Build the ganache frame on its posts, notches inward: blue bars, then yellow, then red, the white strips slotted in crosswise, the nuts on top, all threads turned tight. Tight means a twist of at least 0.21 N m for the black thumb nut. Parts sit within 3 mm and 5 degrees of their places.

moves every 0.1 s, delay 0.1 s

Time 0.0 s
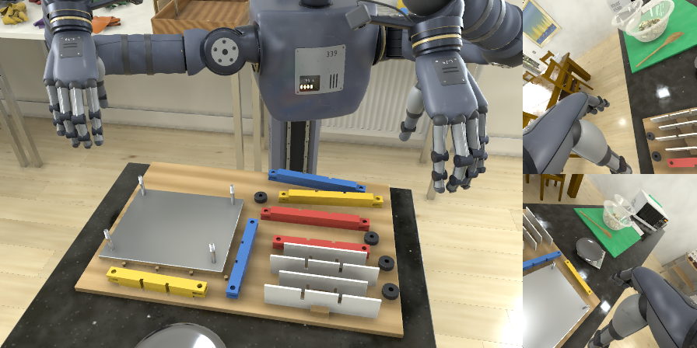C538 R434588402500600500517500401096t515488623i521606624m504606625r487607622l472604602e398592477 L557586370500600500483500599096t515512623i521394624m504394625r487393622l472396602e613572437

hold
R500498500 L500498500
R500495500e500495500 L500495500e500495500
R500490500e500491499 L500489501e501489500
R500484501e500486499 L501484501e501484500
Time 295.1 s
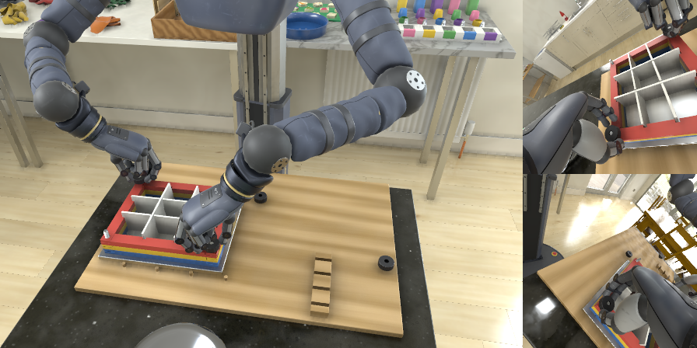C538 R435638427500600500600500496019t515531624i524565625m506565625r490540560l479540554e375591494 L478638379500600500593500537028t519476624i525432625m506433624r490457556l478458551e565596432

R499499499500550499500l500500498 L501500499500445500500t499500500r500501502l500501501e486529525
R499499499500550499500r500501498l500501498e497515535 L501500498499444500500t498500500i499499500m500499501l500501504
R498499499500552500500e508523533 L501500499500443499500t497500500m500498501r500502506l500501503
R498499499500553500500r500501498l500501499 L501499499500444499500r500501504l501501505
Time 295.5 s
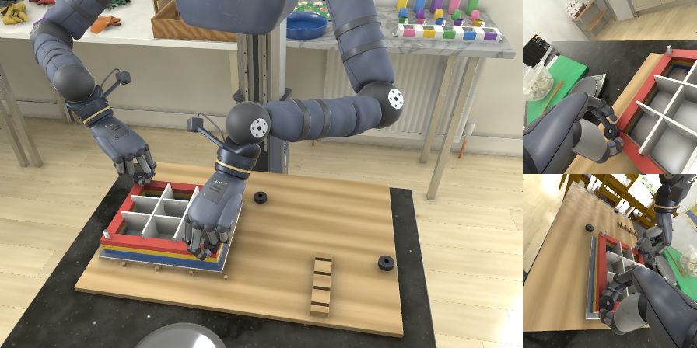C538 R435638427500600501571500430019t516531624i524565625m507565625r490541558l478541552e374597508 L478638379499600501538500593029t517476624i524431625m506432625r490459559l478459554e556608441

R498499498499555500500 L501499499499452499500t498500500
R497499498499556500500 L501500499499463499500r500500502l500500503
R497499497500557500500t501526490i497486496m499487495r500501499l500501499 L501500500500479499500r500500502l500500502
R497499497500555501500 Lr500500502
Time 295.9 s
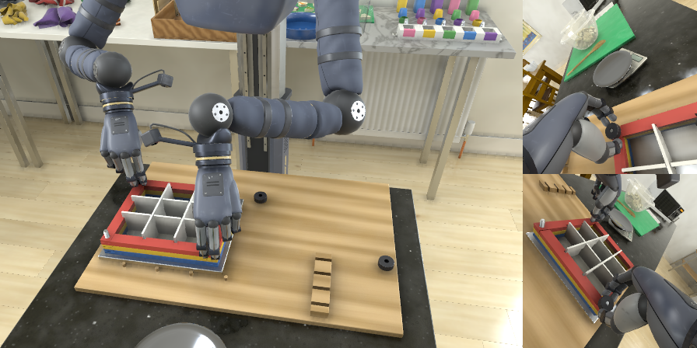C538 R435639427502600500499500400019t518530624i524564625m506564625r490542556l478541551e388610514 L478638379499600500485500599029t515476624i524431625m506431625r490459563l478460557e542612445

R497498497500547501500 Lr500500502
R496499498500536501500 Lr500500502l500500501
R496499498500520501500 Lr500500502
hold
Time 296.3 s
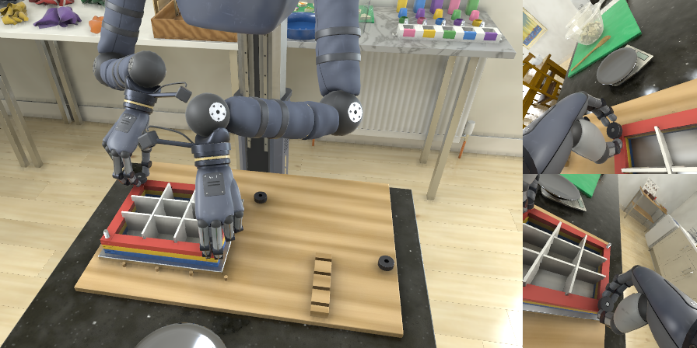C538 R435638427501600499449500414019t517529624i523563625m506562625r490543556l478542551e404617512 L479638379499600500484500599029t515476624i524431625m506431625r490459565l478460559e541612445

Rt499528490i499488496m500491496 Ll501501501
hold
Rt499520493i499492497m500493497 Lt500496500i500504500m500505500
R496499498501497501500t500506498i499498499m500498499
R496499498500492501500t500499500i499501500m500501500 L498500500500501500500t500496500i500504500m500505500
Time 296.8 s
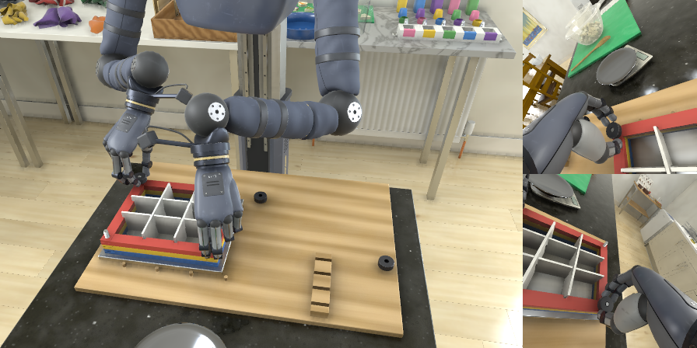C538 R435638427501600499448500414019t517528624i524563625m506563625r490543556l478542551e404617511 L479638379500600500484500599026t515474624i524433625m506434625r490459566l479461560e541612445

R497499499500478501500t500498500i499503500m500503500 L498500500500503500500t500501500i500504500m500505500
R498500500500463501500t499499499i499504500m500504500 L499500500500504500500i500504500m501500500
R499501500501451501500t499498499i500505500m500505500 L499500500500505500500t500499500i499500500m500501500
R500501501501445501500i500503500 L499501501500510500500t501488497i499504498m500506497r500500499l500500499
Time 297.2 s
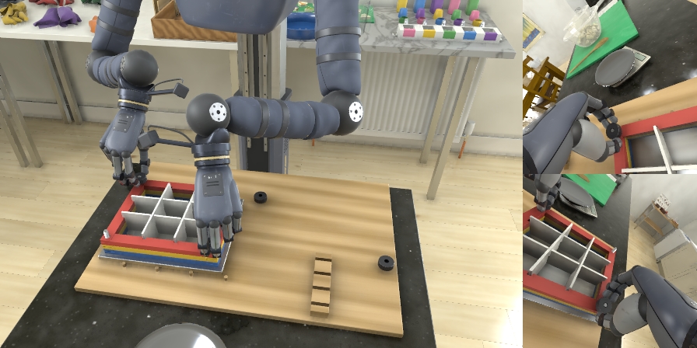C538 R434638426500600500484500401026t518524624i523566625m506565625r490543556l478542551e391612514 L479638379500600500489500599023t515474624i524436626m506436626r490459566l479461560e543612444

R500501502500442500500t499499500 L499501501500523500500t502478494i498509497m499511496r500500497l500500497
R501501502500442499500r500500503l500498503 L499501501500536500500t503472490i498513496m499515494l501500497
R501501501500443499500t498501500r500499504l500499503 L499500501500546500500r500500497
R501501501500444499500r500499503e474459466 L498501501500553500500t502482495i499508498m500510496r500500497l501499497
